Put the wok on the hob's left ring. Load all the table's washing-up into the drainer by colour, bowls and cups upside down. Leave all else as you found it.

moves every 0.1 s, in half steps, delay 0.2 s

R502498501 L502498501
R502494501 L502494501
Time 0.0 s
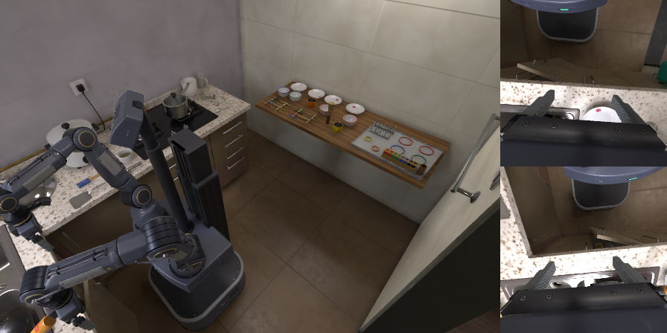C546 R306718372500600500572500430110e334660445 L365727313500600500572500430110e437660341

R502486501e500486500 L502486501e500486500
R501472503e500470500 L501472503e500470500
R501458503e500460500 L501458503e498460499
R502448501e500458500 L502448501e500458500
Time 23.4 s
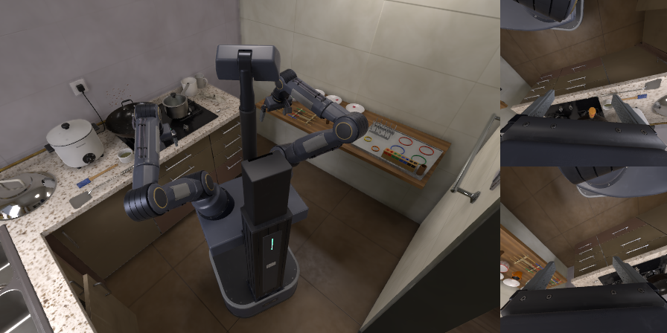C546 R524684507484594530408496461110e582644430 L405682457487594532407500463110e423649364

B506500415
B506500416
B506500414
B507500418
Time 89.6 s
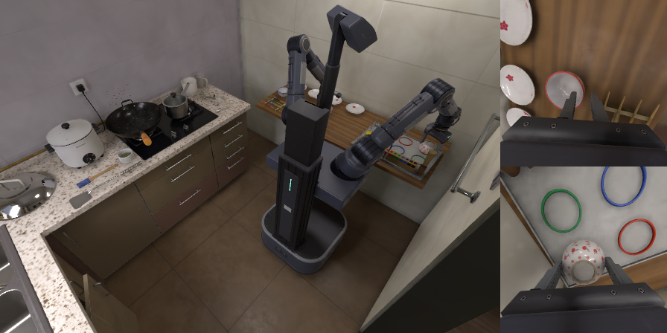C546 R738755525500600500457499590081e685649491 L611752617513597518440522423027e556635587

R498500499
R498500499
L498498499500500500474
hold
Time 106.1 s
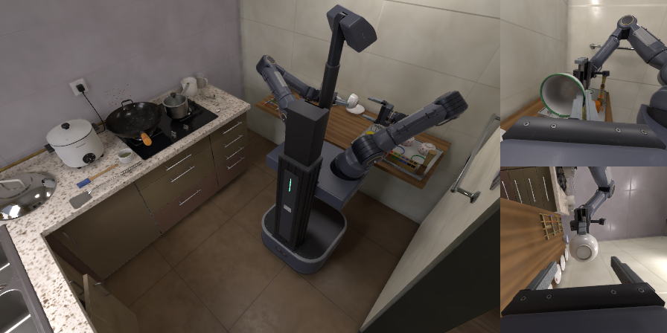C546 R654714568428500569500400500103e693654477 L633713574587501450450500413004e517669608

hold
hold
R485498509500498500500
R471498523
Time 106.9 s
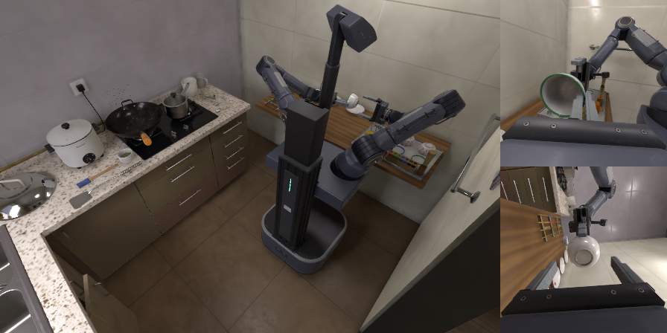C546 R648714573426501568499400500103e693655480 L633713574587500450450499413004e517670608

R468498526
R474498522
R486500512
hold
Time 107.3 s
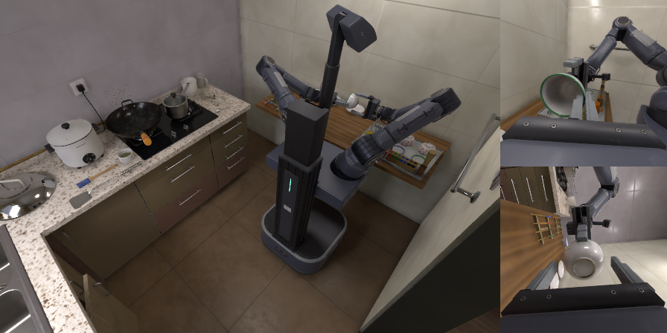C546 R640713580426501567499400501103e693656487 L633713574587500450450499413004e517670608

hold
R499498497500500500472
R499498497
hold
hold
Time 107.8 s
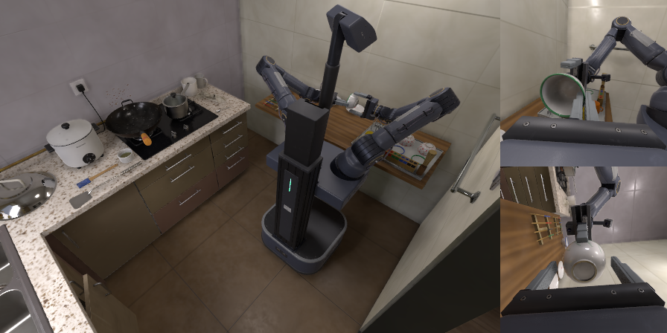C546 R639714582426501567499400501103e693657488 L633713574587500450450499413004e517670608

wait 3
R501500498501500498493
R501500498501500498504
hold
R499500497500500500500
hold
hold
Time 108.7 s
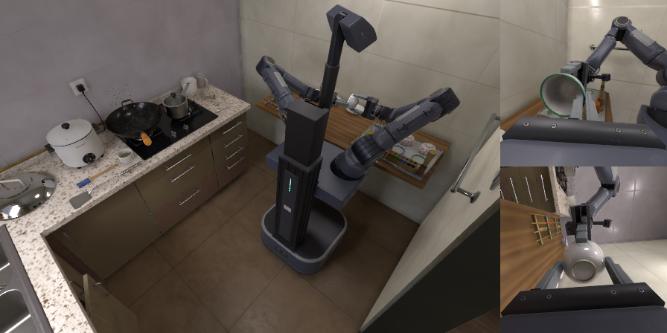C546 R639714582426501567499400501081e693657488 L633713574587500450450500413004e517670608

hold
hold
L498498499500500500520
hold
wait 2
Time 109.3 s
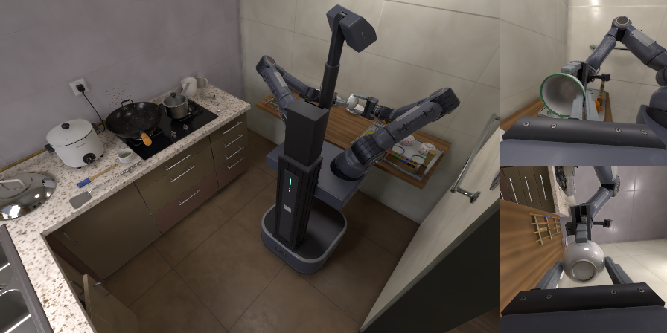C546 R639714582426501567500400501081e693657488 L633713574586500450450499414004e517670608

hold
hold
R509498489499500497500 L487500505
R528500475495502496500 L466500519
R543502459489504491500 L446500532505498504500
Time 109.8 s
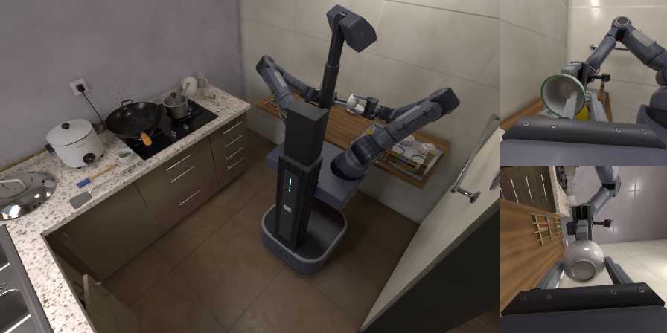C546 R639714581426501567499400501081e693657488 L633713574586500450450499414024e517670608

R553504450480504485500 L434504544510496513500
R560506445475506483500 L430508553515496521503e486420429
R563508442473508482500 L429512562518496529500e500420426
R566508441472508480500 L429514568519494532500
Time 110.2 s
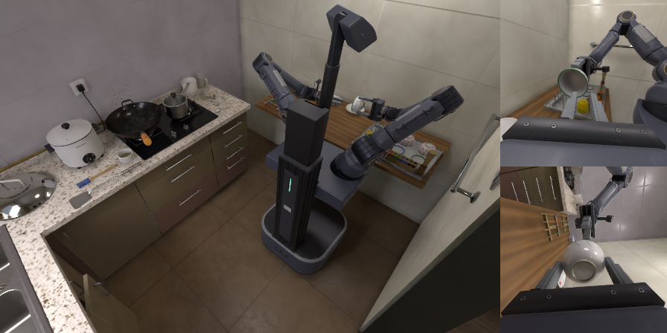C546 R648715574428512568492401510081e689650481 L623714581587505451451500413024e512661599

R566508441472506480500 L434512570518494529500
R566508441472508480500 L438512572518494529500
R566508441472508480500 L438514576520494530500
R566508441472506480500 L438514576520494530500
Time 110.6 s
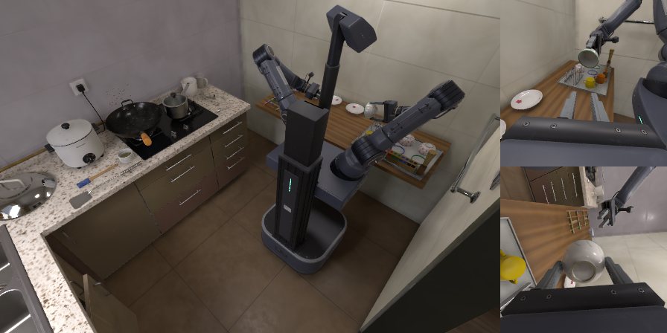C546 R662717561436537567480407531081e678639471 L608717596585530457455502411027e514645585

R566508441472506480500 L438514576520494530500
R568508440472508480500 L436514577520494530500
R566508439473508480500 L437514574518496529500
R570508436472508480500 L435514579520494530500e500502504
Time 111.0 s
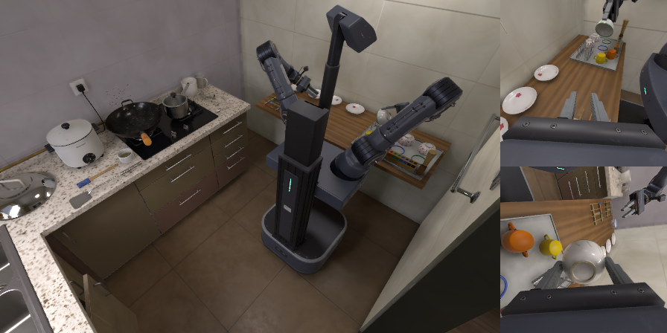C546 R677719548447560560469420552081e670634466 L594720613577555468458506409027e518639579

R567508437472508480500 L436512577520494530500
R567508437472508480500 L435512579520494530500
R569506438472506480500 L436510577520494530500
R569508438472506480500 L436510577520494530500
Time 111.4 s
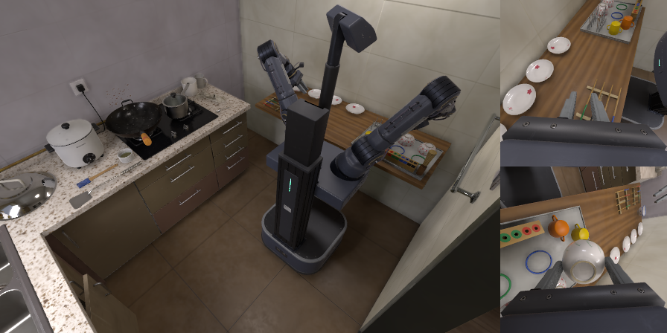C546 R691721535460578548462438569081e666631463 L580723630564574480460509409027e518639580

R568510435472508480500 L433510578520494530500
R565520436472508480500 L433512578520494530500
R561532441472508480500 L436512577520494530500e502516522
R554550449472508480500 L437518578520494530500
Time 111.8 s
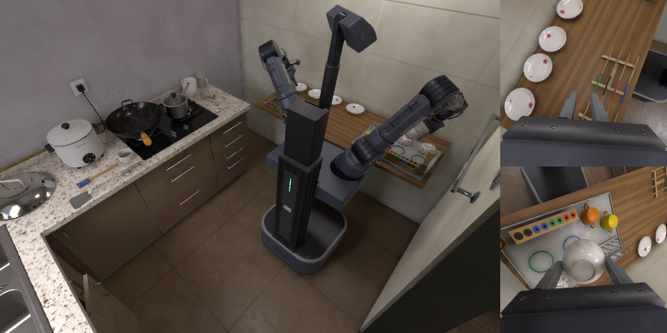C546 R706723521475592532459460582081e665631463 L566725647546588494461514409027e520640583

R543564459472508480500 L440530577520494530500
R529572471473506480500 L450542568518494529500
R516572483476506484500 L464554555517494527500
R506564492483504489500 L480554537515496521500
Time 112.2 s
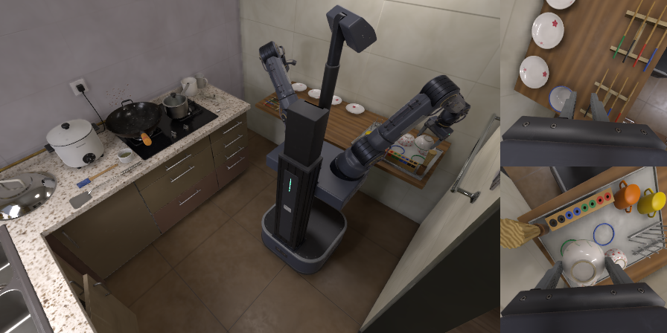C546 R718733510491599512460485590081e668632467 L553730665526596509462519410027e521644589

R500554496 L492550520512498514500
R499536497 L499534508508498508500
R497516497 L499514502
hold
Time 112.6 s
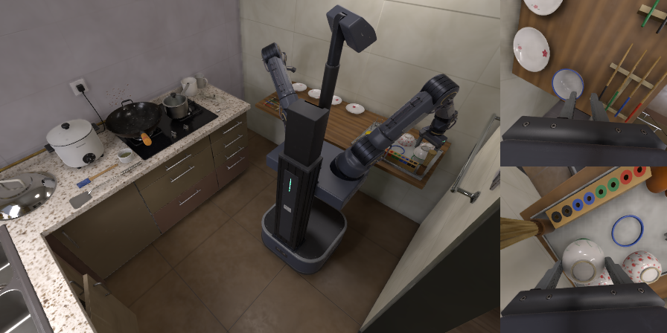C546 R720747508499600500462500592081e673636474 L548741674510598520461522411027e524648595

hold
hold
R501508498501502498500 L502516501
R501520498 L503534503
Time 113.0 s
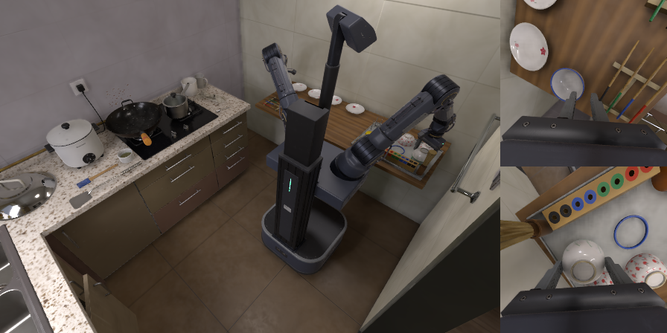C546 R720750507499600500462500592081e674636475 L548743675509597521461523411027e524649596

R500526500 L504544506
R498524499 L505542509e496528524
R499520497 L504538506
R499514497 L503530503498498499500
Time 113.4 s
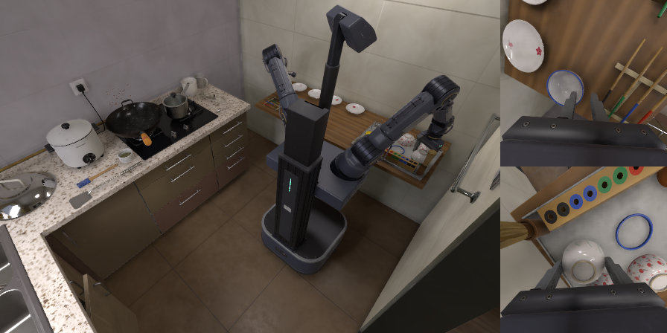C546 R720753507500600500463500593081e676638476 L548748675509597521461523411027e525652599

R501506498503500499500 L502516501
R501502498 L500504500500500500500
hold
L501496498500500500473
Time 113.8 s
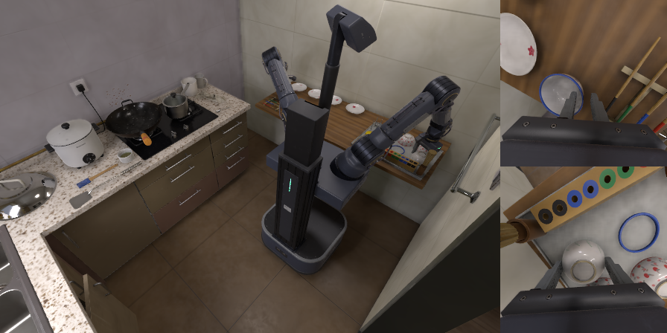C546 R720756508500600500463500593081e678639478 L549756677509598520462522410027e524656602

hold
hold
hold
hold
hold
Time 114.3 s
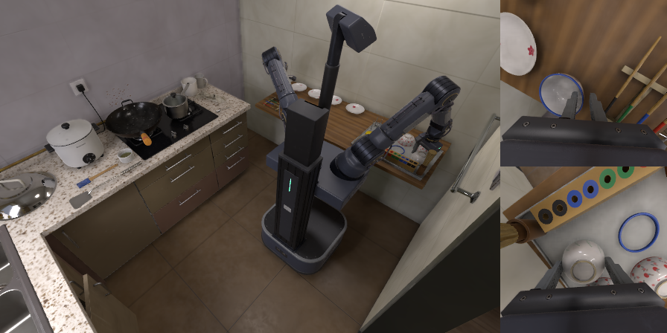C546 R720756508500600500463500593081e678639478 L549756677509598520462522410015e524656602

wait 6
R501500498500500500500
hold
hold
hold
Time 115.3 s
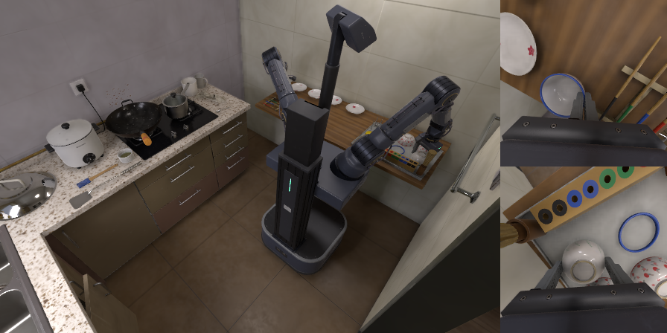C546 R720756508500600500463500593081e678639478 L549756677509598520462522410003e524656602

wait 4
R499500497500500500513 L501470498
R499494497 L502440496
R499472497502500501500 L505414493497502492500
R501448498 L509404489491504485500
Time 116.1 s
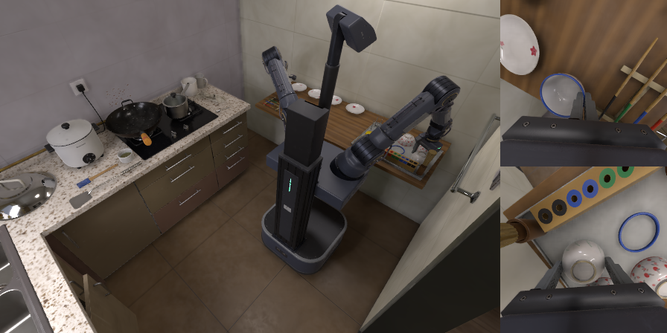C546 R720756508500600500463500593081e678639478 L549752677509598520462522410003e525655602

R497428501509498504500 L519402475486504477500
R497420503515496511510 L535410458483506473500
R496418505522494515500 L552430437482506471500e484480470
R492420510527492520500 L566450424482506471500
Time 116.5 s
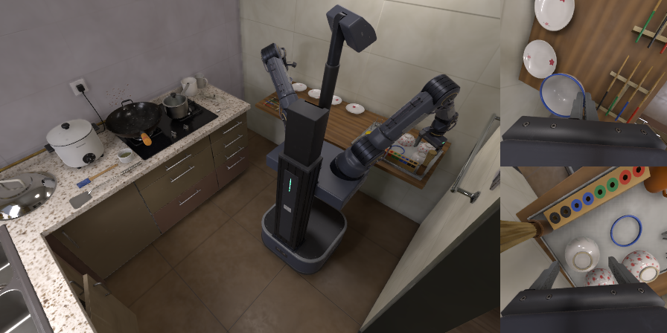C546 R720744508498600505462495592101e673635473 L553733673522597512462519409003e523649595

R483422515528492520500 L571472412480506470500
R473426523528492520500 L573486411481506468500
R459436535530492521500 L574492410481506468500
R449450544530492521500 L572492409480506470500
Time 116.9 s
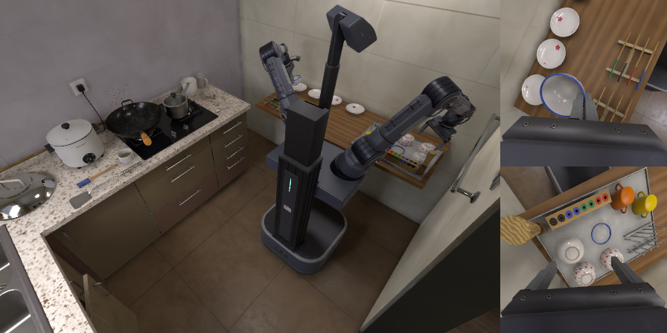C546 R717727511484596523460472587104e668632464 L567723657542591497462515409003e521644588

R442468552528492520500 L572490411480506470500e489494485
R438480556528492520500 L572490411481506468500e488498488
R436490556528494520500 L572490411481506468500e490500492
R436496556528494520500 L572490411482506471500e493502497
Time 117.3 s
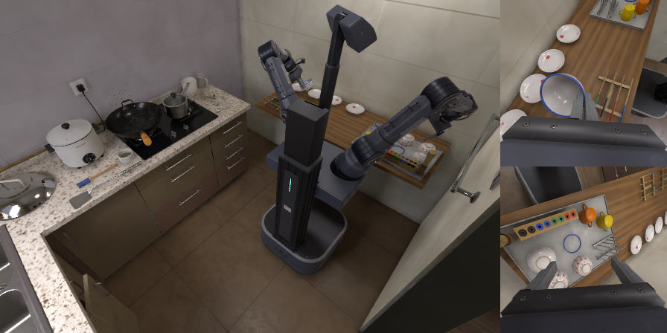C546 R708718520470587540460451577104e665631461 L581722640559579484461511409003e519641584

R437498554528492520500 L569488412482506471500
R437496554530492521500 L569488412480506470500
R437496554530492521500 L570488410480508470500
R437496554528492520500 L569488412483506469500
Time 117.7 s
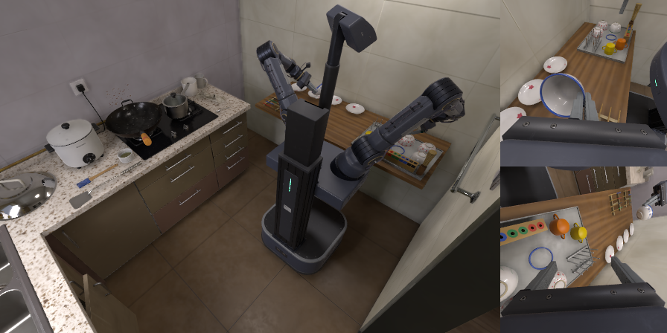C546 R692717534453568556466427560104e667632462 L598719618575558469458506409003e518641582

R437494554529492519500 L566488413483506469500e481536531
R437494554531494519500 L566486413480506470500e479550541
R437494552528494520500 L566486415480506470500e483560551
R440494551528492520500 L566486415482506471500e487572562
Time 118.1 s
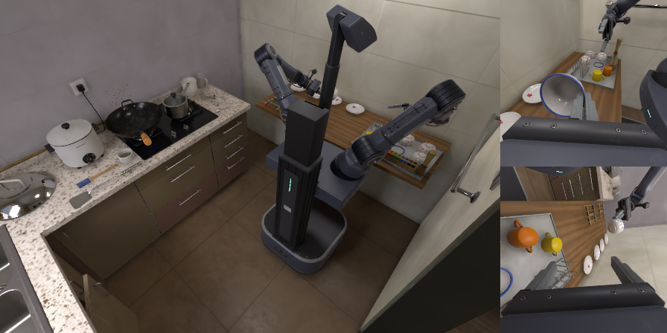C546 R679716546441546566475412540104e673635464 L613717599584535459455503411003e515646587

R438494550528492520500 L561488419483506473500
R441494549528492520500 L553490429484506476500
R441494547527492518500 L544490440487504479500
R451494540524494516500 L531492457491502485500
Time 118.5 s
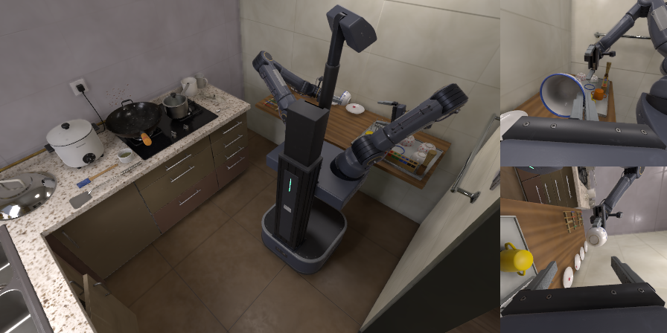C546 R665715558432522570488403519104e682642469 L627714581587511451451500413003e512660599

R459494531519496512500 L515496474497502492500
R469496522515496511500
R483498510508498506500 L499498497501500498500
hold
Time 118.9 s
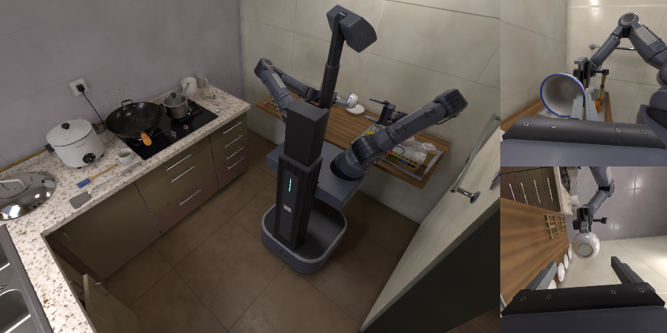C546 R656714567427503569499400502104e691651476 L633713574586500450450500414003e514674608

hold
hold
hold
hold
L500500500
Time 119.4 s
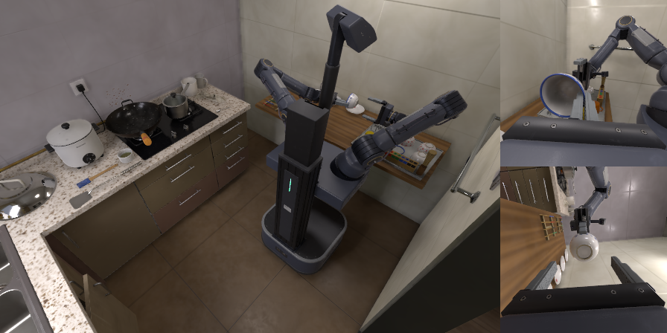C546 R654714568427500568500400500104e692654478 L633713574586500450450500414003e514674608

R499500497
hold
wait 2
R485498509
R471496523
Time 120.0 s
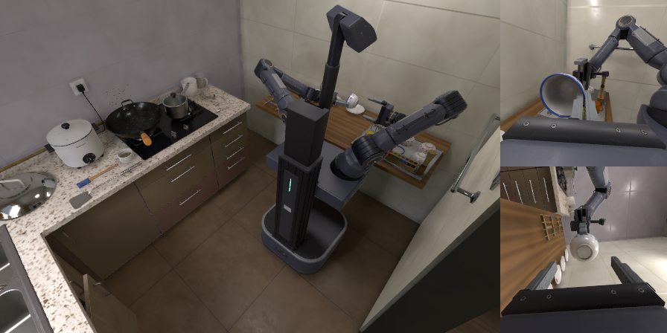C546 R654714568427500568500400500104e692654478 L633713574586500450450500414003e514675609

R461496531500498500500
R455498535
R455498535
R458498533
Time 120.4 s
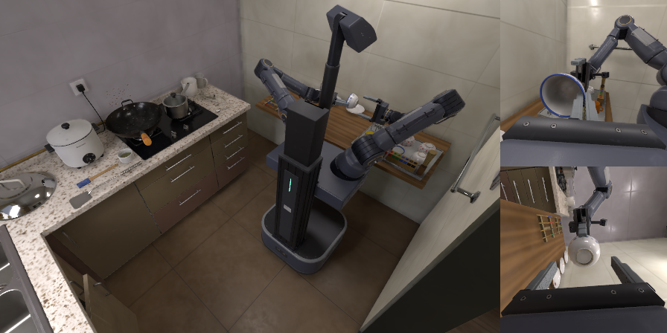C546 R648714573426500568500400500104e692654481 L633713574586500450450500414003e514674609

R465498527
R476498521
R487498510
hold
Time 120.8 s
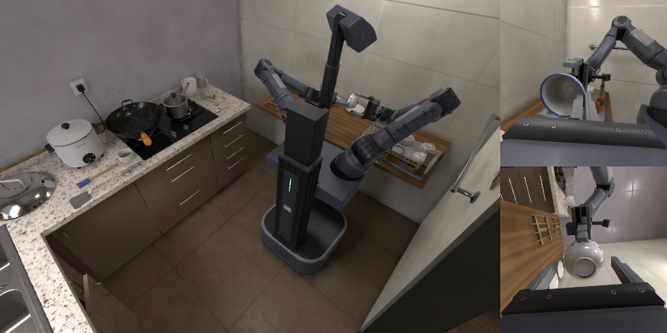C546 R640714580426500568500400500104e693656487 L633713574586500450450500414003e514674609

hold
R499498497501500498472
hold
hold
hold
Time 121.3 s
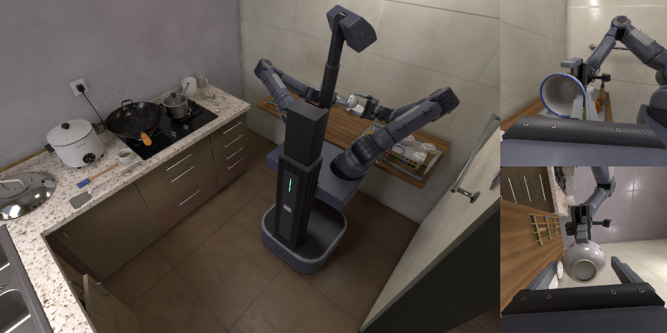C546 R639714581426500568500400500104e692657488 L633713574586500450450500414003e514674609

hold
hold
hold
hold
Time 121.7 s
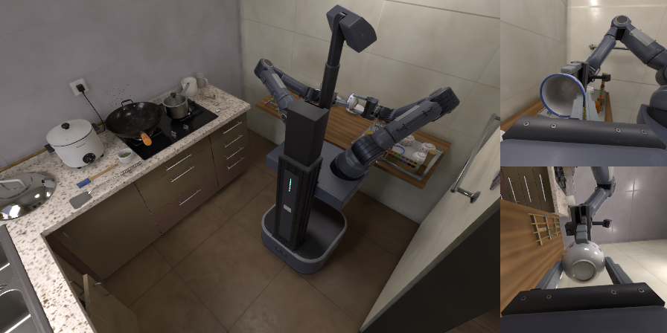C546 R639713581426500568500400500080e692656488 L633713574586500450450500414003e514674609

R501500498500500500494
hold
hold
hold
hold
L499498497500500500520
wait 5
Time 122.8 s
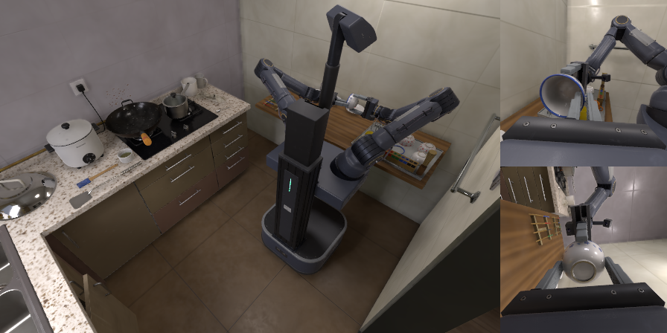C546 R639714581426500568500400500080e692657488 L633713574586500450450500414010e514674608

R506498490498500499500 L486500507
R523500475493500495500 L463500521
R538502461488502488500 L453504535506494500500
R546504456482502482500 L462510540516486504500
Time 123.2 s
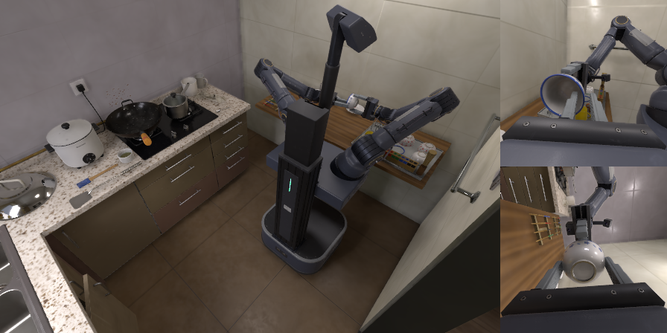C546 R640714581426501568499400501080e692656488 L632713575586500450450500414023e514674608

R550508453475502477500 L475518546525480508493
R551510454474502474500 L488524549528478511500
R551508454474504474500 L502528546527480513500
R554508453472504473500 L516532545528482516500e504494500
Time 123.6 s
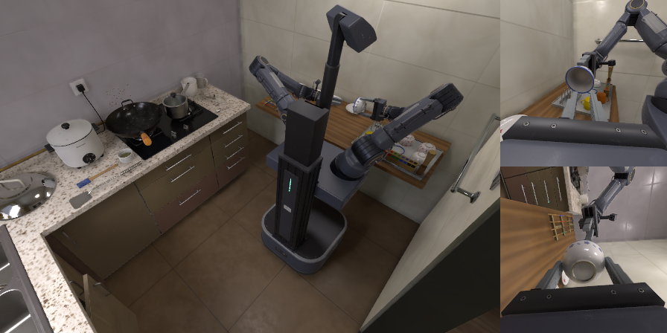C546 R649715572429519567487402515080e685646479 L624716584591508458458508410023e507666599

R555510451471504475500 L524532540529484519500
R555510451473502476500 L528530537529484519500
R555510451474502474500 L529528534528486520500
R557508452472502473500 L528530531530488521500
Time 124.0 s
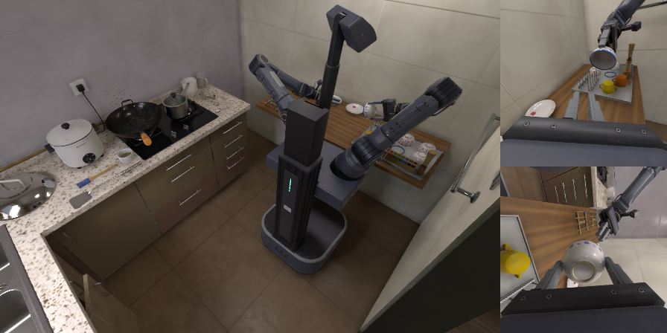C546 R661717562437546562470411535080e675637472 L627723594593526474468523408016e508664598

R556508449471504475500 L527530529530492521500
R556508449471504475500 L528528527529494523500
R557508452474502474500 L526526526529494523500
R557510450474502474500 L522526524529494523500
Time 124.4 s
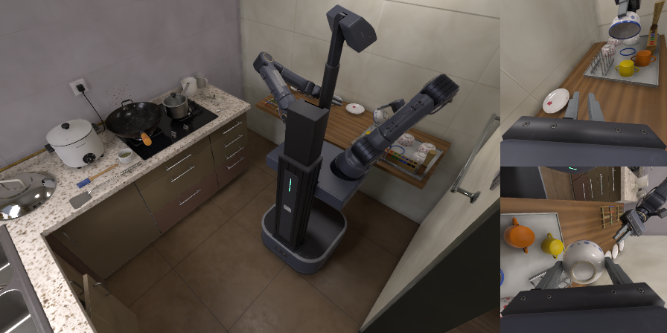C546 R673720551449569551455428553080e668632469 L633730601590543490471539412016e515662602

R555514451473502476500 L521528524529496523500
R555520451472504473500 L521526524529498523500
R553530455472504473500 L521526524529500523500
R548540457472504473500 L519526521531502524500
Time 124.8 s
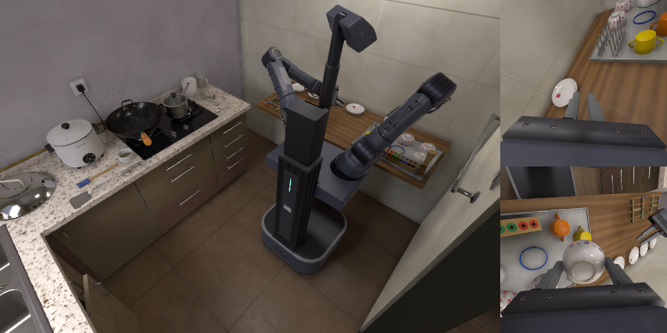C546 R686722540465586537445449566080e664630467 L639736607581559504466552422016e527657604

R539550464472502473500 L518526520532502522500
R529558471473502476500 L516524520530502521500
R520560478475502477500 L516522520530504521500
R513562484477502477500 L517522518532504522500
